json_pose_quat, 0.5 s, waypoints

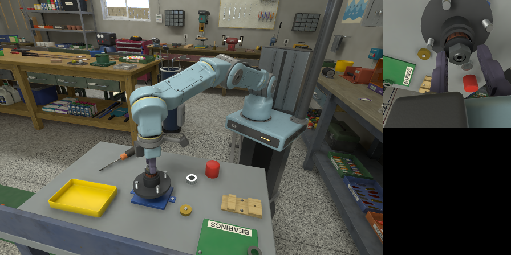R 771 64 125, 1 -1 -100, -34 -94 1, 37. Camera 1024 470 505, -63 -63 -46, -72 70 3
{"arm": {"position": [0.771, 0.064, 0.125], "rotation": [0.004, 0.985, -0.173, 0.004], "gripper": 0.037}}

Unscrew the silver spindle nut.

{"arm": {"position": [0.774, 0.061, 0.125], "rotation": [0.002, 0.960, -0.280, 0.002], "gripper": 0.000}}
